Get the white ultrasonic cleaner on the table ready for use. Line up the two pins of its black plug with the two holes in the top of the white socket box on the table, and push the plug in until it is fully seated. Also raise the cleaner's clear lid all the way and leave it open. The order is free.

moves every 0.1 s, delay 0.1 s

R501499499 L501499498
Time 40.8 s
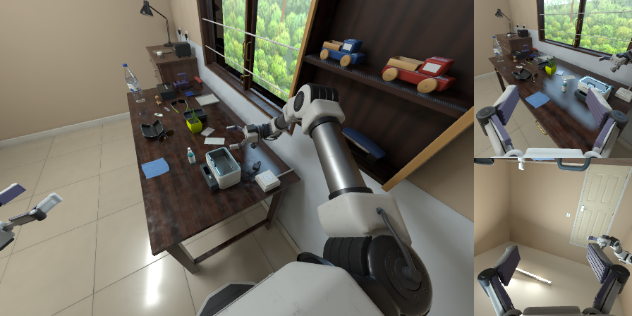C546 R488619397402512485517519403096e553553354 L381582301521507597598502479096e360535183

R501501498501499499500
R501504496503498497497
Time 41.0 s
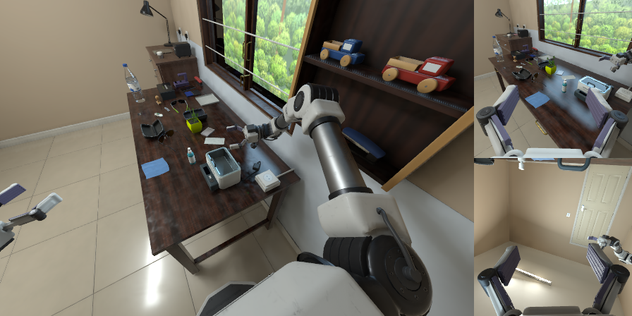C546 R488619397402512485517519403096e553553354 L381582301521507597598502479096e360535183

R501508494505497493500
R502511492507496490494
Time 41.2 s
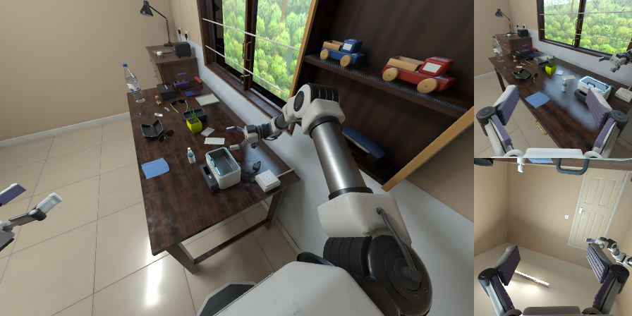C546 R488620397403515484519521404093e553553354 L381582301521507597598502479096e360535182

R504513491509495488500
R506515491510494486497
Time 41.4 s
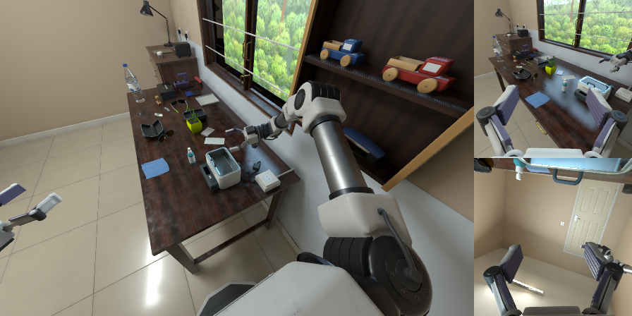C546 R488623395404523482524524406090e553552354 L381582301521507597598502479096e360535182

R508515493511494485500
R509515494511493484500
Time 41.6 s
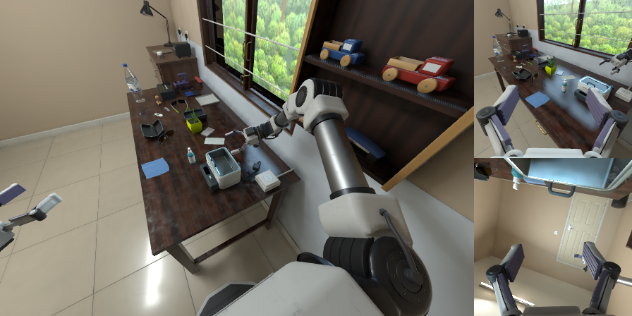C546 R489626393408534480530528409086e553550353 L381582301521507597598502479096e360535182

R510514495511493484497
R511514495511493484494
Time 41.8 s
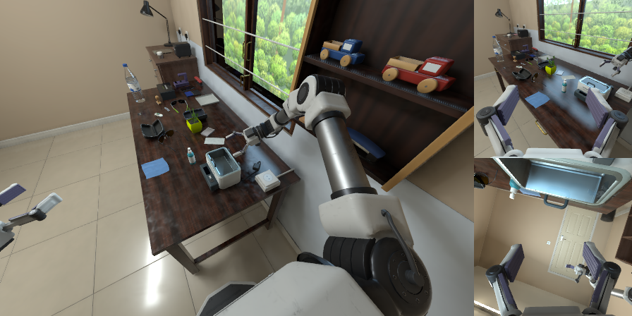C546 R491630393413545479538532413084e553547353 L381582301521507597598502479096e360535182

R514512497511493485500
R516512499511494485500
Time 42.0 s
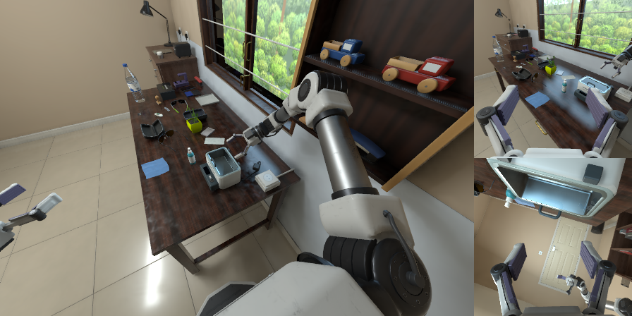C546 R493632392419555479545534417080e553545352 L381582301521507597598502479096e360535182

R517511501511494484500 L501499499
R518510502511494484495
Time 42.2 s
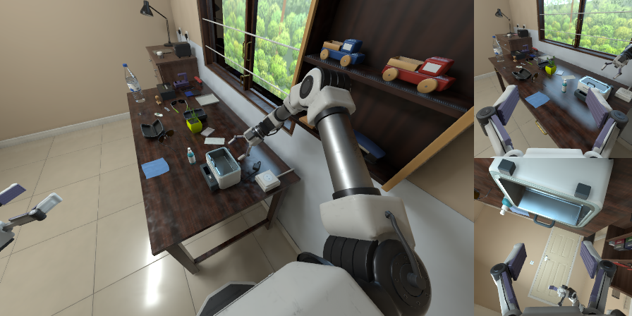C546 R497635392426565480552535422080e553543351 L381582301521507597598502479096e360535182

R519509503511493484500
R521509503511493484497
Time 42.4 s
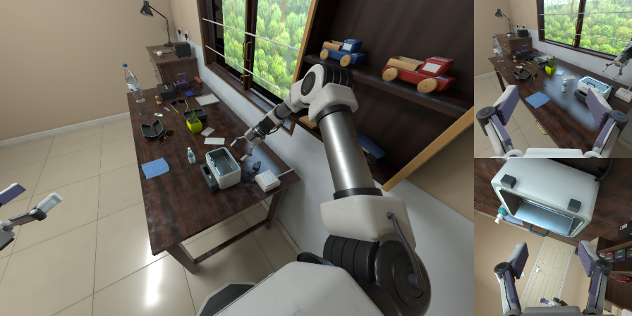C546 R500637393434574483559535427075e553541350 L381582301521507597598502479096e360535183

R521509504511493484500
R521509504511494484497
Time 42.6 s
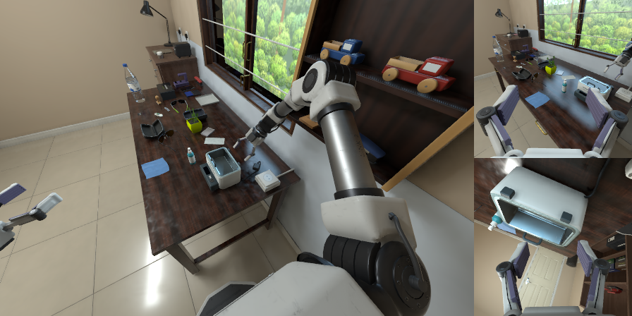C546 R504639394444581486566534433072e553539350 L381582301521507597598502479096e360535183

R521509503511494484500
R521508504511493485497
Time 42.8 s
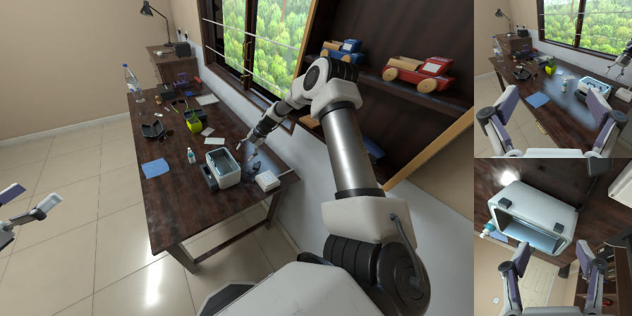C546 R508641395453588490572532439069e553537349 L381582301521507597598502479096e360535183

R521508504511493485500
R521509504511494484500
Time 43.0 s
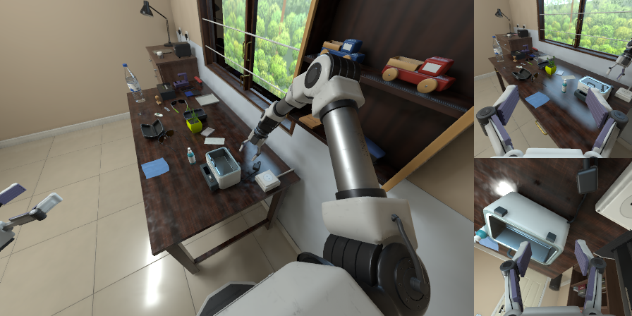C546 R513643396462592495578529445066e553535348 L381582301521507597598502479096e360535183

R521509504511494484500
R521508504511494484495
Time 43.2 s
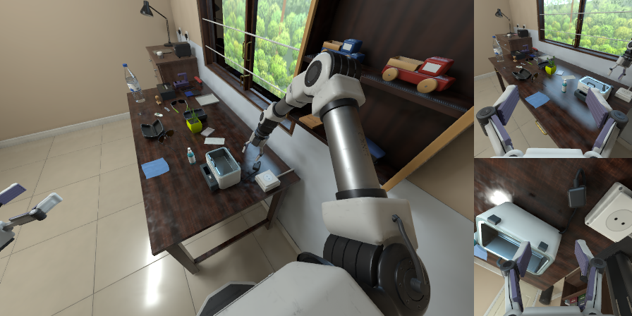C546 R517645397472596501583524450066e553534348 L381582301521507597598502479096e360535183

R520508504510494485500
R519507503509494486500
